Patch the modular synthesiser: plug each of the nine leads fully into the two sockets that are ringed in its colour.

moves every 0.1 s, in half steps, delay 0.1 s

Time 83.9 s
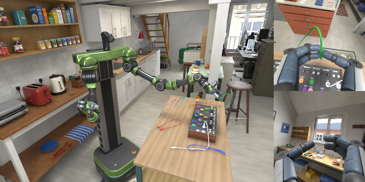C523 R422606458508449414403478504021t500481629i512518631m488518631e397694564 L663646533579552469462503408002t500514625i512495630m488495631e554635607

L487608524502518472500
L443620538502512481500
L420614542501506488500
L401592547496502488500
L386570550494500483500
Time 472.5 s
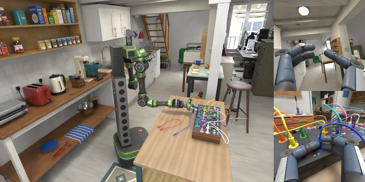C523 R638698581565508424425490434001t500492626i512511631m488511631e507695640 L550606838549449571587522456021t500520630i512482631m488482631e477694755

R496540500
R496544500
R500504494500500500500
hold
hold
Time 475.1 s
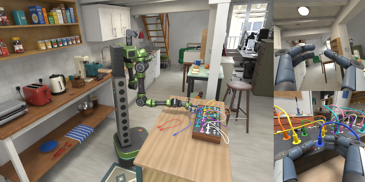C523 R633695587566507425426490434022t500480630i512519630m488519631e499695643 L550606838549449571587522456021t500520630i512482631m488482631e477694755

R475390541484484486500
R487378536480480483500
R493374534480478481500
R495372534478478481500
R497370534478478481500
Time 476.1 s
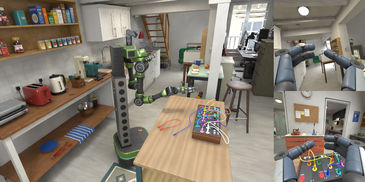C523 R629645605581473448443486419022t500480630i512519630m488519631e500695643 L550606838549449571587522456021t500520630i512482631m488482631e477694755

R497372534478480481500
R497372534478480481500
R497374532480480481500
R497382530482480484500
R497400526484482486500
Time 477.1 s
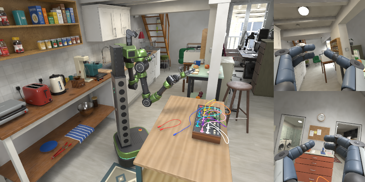C523 R629607616582450473457478412022t500480630i512519630m488519631e519694636 L550606838549449571587522456021t500520630i512482631m488482631e477694755

hold
B499497496
B496491486
B491481472
B486472458
B482464446
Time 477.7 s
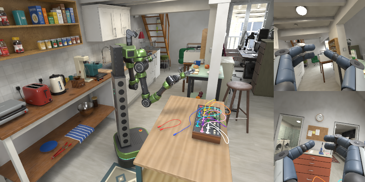C523 R625607604581450469453477415022t500480630i512519630m488519631e514694624 L558607830553450569585522451021t500520630i512482631m488482631e481694746

B478459436
B476455429
B474453424
B474452423
B474453425
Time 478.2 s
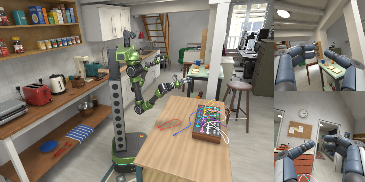C523 R592607540570450449433478429022t500480630i512519630m488519631e491694589 L584606776568449553570522432021t500520630i512482631m488482631e490694715

B475455429
B477459437
B483466448
B488474461
B492483475
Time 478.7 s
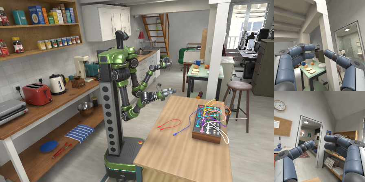C523 R550608491557450434419478446022t500480630i512519630m488519631e465694563 L596605723578449536553522418021t500520630i512482631m488482631e491694688

B496492488
B500495491
B502488483
B503476468
B503465454
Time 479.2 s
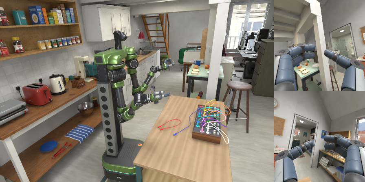C523 R539606483553450431415477452022t500480630i512519630m488519631e458694556 L599607711580450532547521414021t500520630i512482631m488482631e493694679

B504457442
B504450434
B504446428
B503444424
B503444424
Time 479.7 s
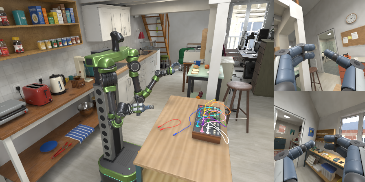C523 R497607440535450421406478472022t500480630i512519630m488519631e434694531 L607606648585449512526522406021t500520630i512482631m488482631e497694641

B503444425
B503448431
B504455441
B504463453
B503475465
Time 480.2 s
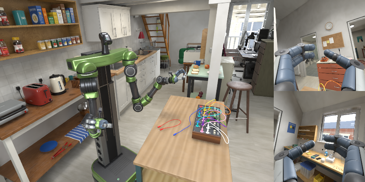C523 R442609406515451414403478496022t500480630i512519630m488519631e405694513 L600606580586449491503523403021t500520630i512482631m488482631e492694605

B501486478
hold
hold
hold
hold
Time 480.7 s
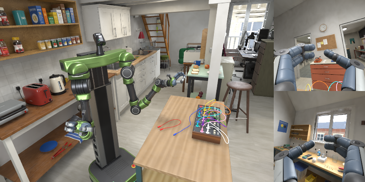C523 R427607404510450414402478501022t500480630i512519630m488519631e400694511 L595605570585449486497522402021t500520630i512482631m488482631e491694600

hold
hold
hold
hold
hold
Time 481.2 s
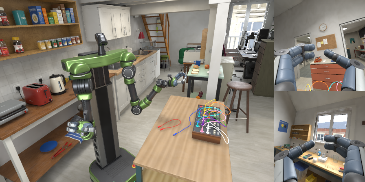C523 R428607403510450414402478501022t500480630i512519630m488519631e400694511 L596605569585449486497522402021t500520630i512482631m488482631e491694600

hold
hold
hold
R503502499
E504500
E522500
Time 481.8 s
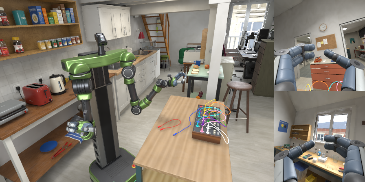C523 R428607403510450414402478501022t500480630i512519630m488519631e400694511 L596605569585449486497522402021t500520630i512482631m488482631e491694600

E548500
E566500
E564500
R504502501 E543500
hold
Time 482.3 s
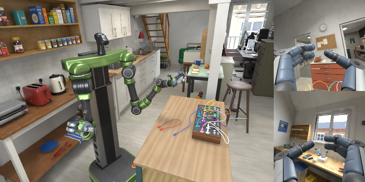C523 R428607403510450414402478501022t500480630i512519630m488519631e400694511 L596605569585449486497522402021t500520630i512482631m488482631e491694600

hold
hold
hold
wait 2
L515524490496504513500
L525544480493508524500
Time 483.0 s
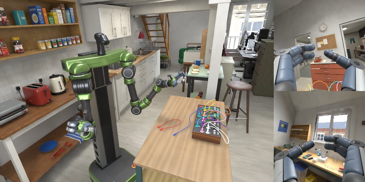C523 R428607403510450414402478501022t500480630i512519630m488519631e400694511 L596606569586450486497522402021t500520630i512482631m488482631e491694600

L533564468490512537500
L536574462487512543500
L534578458487512546500
L532582458488512547500
L527584460488512547500
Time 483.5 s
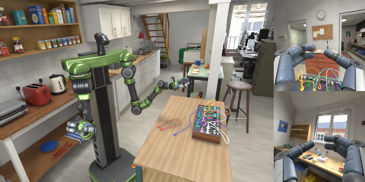C523 R428607403510450414402478501022t500480630i512519630m488519631e400694511 L602620562595474482484511402021t500520630i512482631m488482631e492694599

L525586460488510550500
L522586460488508550500
L516584460488506550500
L513586460490506548500
L508586460490504548500
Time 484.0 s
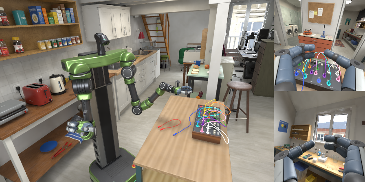C523 R428607403510450414402478501022t500480630i512519630m488519631e400694511 L606637553597505477478496403021t500520630i512482631m488482631e494694597

L503588462491502550500
L499586463491502550500
L496586466491500550500
L494584466491498550500
L488582466491496550500
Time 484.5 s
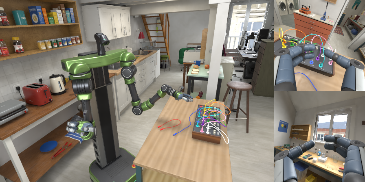C523 R428607403510450414402478501022t500480630i512519630m488519631e400694511 L605655546590536475481482404021t500520630i512482631m488482631e495693596

L485582466491496550500
L481580468493496551500
L478578471494494550500
L472576471494492550500
L470574471494490550500
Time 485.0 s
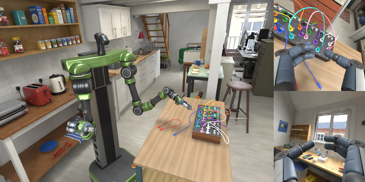C523 R428607403510450414402478501022t500480630i512519630m488519631e400694511 L601671539573563476493472404021t500520630i512482631m488482631e497693594

L468572472494488550500
L465570472495488548500
L463568475498486548500
L460564475498484548500
L458560477498482548500
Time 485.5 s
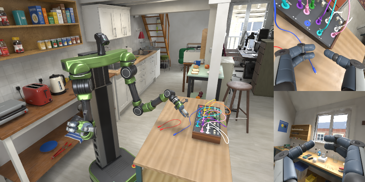C523 R428607403510450414402478501022t500480630i512519630m488519631e400694511 L592685534550584479511470405021t500520630i512482631m488482631e498693592

L457558475497482547500
L456556477498480545500
L453554477501480545500
L451548478501478545500
L451546478502476544500
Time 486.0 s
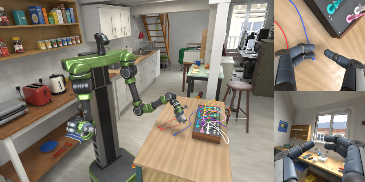C523 R428607403510450414402478501022t500480630i512519630m488519631e400694511 L582696529523596484533477409021t500520630i512482631m488482631e499692590

L451544478502474544500
L451544478504474542500
L453548477504474540500
L456554480504474537500
L467560485502480527500
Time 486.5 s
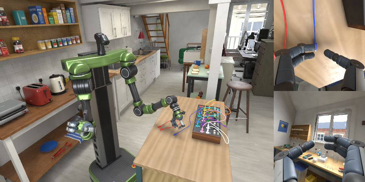C523 R428607403510450414402478501022t500480630i512519630m488519631e400694511 L571705525498599488554491416021t500520630i512482631m488482631e499692588

L483560492
L493544496
L499526499500498503500
hold
hold
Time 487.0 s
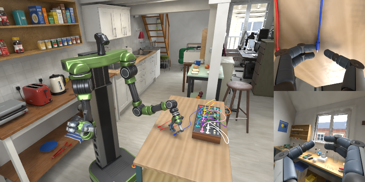C523 R428607403510450414402478501022t500480630i512519630m488519631e400694511 L568712524491599488559496420021t500520630i512482631m488482631e497692589

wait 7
L500502500
hold
hold
hold
hold
L503506503
L502510504
L500514506
L500518506
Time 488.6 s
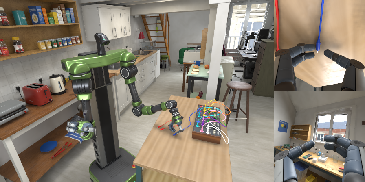C523 R428607403510450414402478501022t500480630i512519630m488519631e400694511 L568713524491599488559496420021t500520630i512482631m488482631e497692589

L502518504
L501518501
L501518501
L501518501500498500500
L503518500
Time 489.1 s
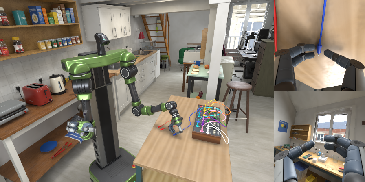C523 R428607403510450414402478501022t500480630i512519630m488519631e400694511 L568716525491599488559496420021t500520630i512482631m488482631e495693590

L503516500
L503518500
L503518500
L501518501
L501518501
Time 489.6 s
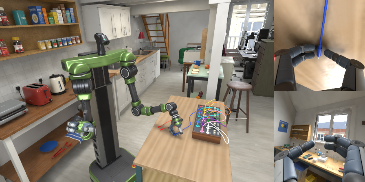C523 R428607403510450414402478501022t500480630i512519630m488519631e400694511 L568718525492599488560495420021t500520630i512482630m488482631e495693590

L503502500i500499501
L503502500
hold
hold
hold
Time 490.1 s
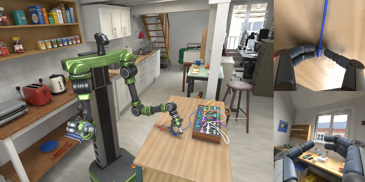C523 R428607403510450414402478501022t500480630i512519630m488519631e400694511 L568718525492599488560496420021t500520630i512482630m488482631e495693590

Li500499501
L500504500
L500506500i500498501
L500508500
hold
Li500498502
hold
L503508500
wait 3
L506508500
Li500497503
hold
L504508501
hold
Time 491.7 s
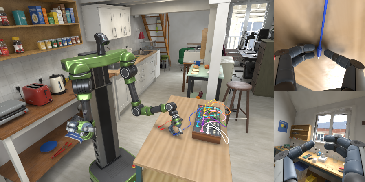C523 R428607403510450414402478501022t500480630i512519630m488519631e400694511 L568718525492599488560496420021t500520630i512481630m488482631e495693590

hold
Lt500495500i500504501m500505500
Li500505501
Lt500495500i500505500m500505500
Lt500495500i500505501m500505500
Lt500495500i500504501m500505500
Lt500495500i500504501m500505500
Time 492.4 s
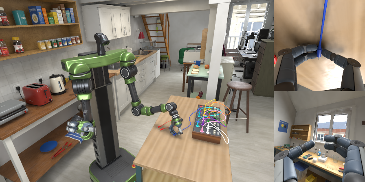C523 R428607403510450414402478501022t500480630i512519630m488519631e400694511 L568718525492599488560496420008t500513630i512488630m488488631e495693590

L503508500t500498498i500501499m500502498
Lt500489491i500508495m500509494
Lt500481484i500514491m500515490
Lt500479482i500517489m500517488
L503504500t500482486i500517490m500518488
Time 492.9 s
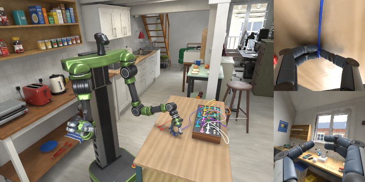C523 R428607403510450414402478501022t500480630i512519630m488519631e400694511 L568718525492599488560496420002t500508625i512488629m488489630e495693590

L503496500
L503486500
L503474500
L503468500
L503462500
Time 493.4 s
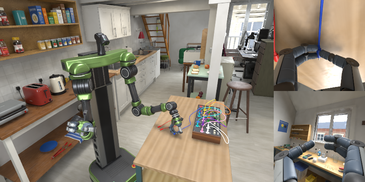C523 R428607403510450414402478501022t500480630i512519630m488519631e400694511 L568715525491599488560496420002t500508625i512489629m488489630e496693590

L503462500
L503466500
L501474501
hold
hold
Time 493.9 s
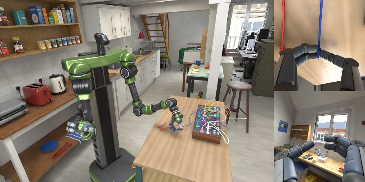C523 R428607403510450414402478501022t500480630i512519630m488519631e400694511 L568708525492599488560496420002t500508625i512489630m488489630e498692588

hold
hold
L510482504503504497500
L516460510505508491500
L523440514511514480500
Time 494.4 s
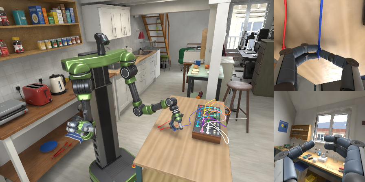C523 R428607403510450414402478501022t500480630i512519630m488519631e400694511 L569705525493599489558495419002t500508625i512489630m488489630e500692587

L523432516515520473500
L523428516520524467500
L523426516522526466500
L524428518523526464500
L527428518522526463500
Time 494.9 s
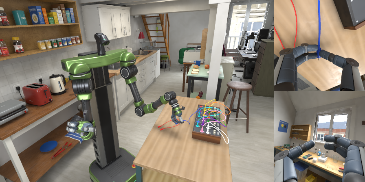C523 R428607403510450414402478501022t500480630i512519630m488519631e400694511 L574690529514599502544495410002t500508625i512489630m488489630e504690583

L527430518522526463500
L527430518522526463500
L529432519522526463500
L532430519522526463500
L537428522522526463500
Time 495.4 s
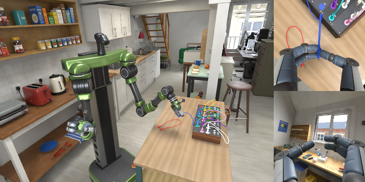C523 R428607403510450414402478501022t500480630i512519630m488519631e400694511 L580675533541591511526500403002t500508625i512489630m488489630e506688580

L546422524519526463500
L556414528516526463500
L569404532512528464500
L580400535509526464500
L589400538505526466500
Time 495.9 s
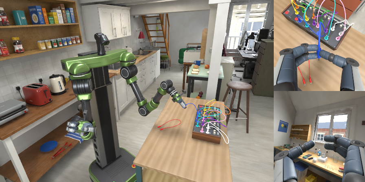C523 R428607403510450414402478501022t500480630i512519630m488519631e400694511 L592656539564576510508506401002t500508625i512489630m488489630e514685578

L597402537505524466500
L601406539502524466500
L608414537504524467500
L614422534502524469500
L624436530501524473500
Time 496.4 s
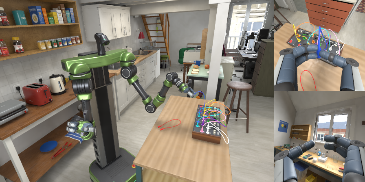C523 R428607403510450414402478501022t500480630i512519630m488519631e400694511 L613637546581559499493509401002t500508625i512489630m488489630e529678580

L632450524501522476500
L639474517500520480500
L639502508498518484500
L616542497497520486500
L582576490497522483500
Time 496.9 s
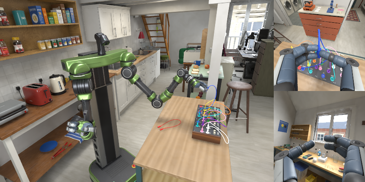C523 R428607403510450414402478501022t500480630i512519630m488519631e400694511 L639631548587548487479510403002t500508625i512489630m488489630e541670586

L519602485494526480500
L466614484494528478500
L429620485491530475500
L418622485490530473500
L419628486487532471500
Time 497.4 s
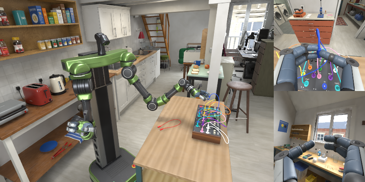C523 R428607403510450414402478501022t500480630i512519630m488519631e400694511 L635653544589533468463511408002t500508625i512489630m488489630e524683592

L428632489485532469500
L439636494485532469500
L452636498485530472500
L469628504488524478500
L483616503
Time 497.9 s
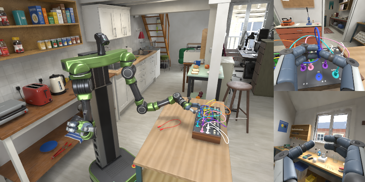C523 R428607403510450414402478501022t500480630i512519630m488519631e400694511 L622678542584511447446511417002t500508625i512489630m488489630e503692598

L494598503496508493500
L500578500
L503552500
hold
hold
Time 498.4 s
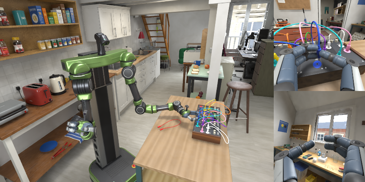C523 R428607403510450414402478501022t500480630i512519630m488519631e400694511 L621692543583507444444511418002t500508625i512489630m488489630e501692598

hold
hold
hold
hold
hold
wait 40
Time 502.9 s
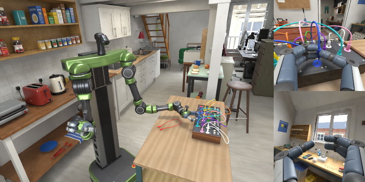C523 R428607403510450414402478501022t500480630i512519630m488519631e400694511 L621692543582508444443511418002t500508625i512489630m488489630e501692598

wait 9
L502508504499500499500
L502510507496500499500
L502514513
L503514511496500499500
L506514506497500500500
L507514501
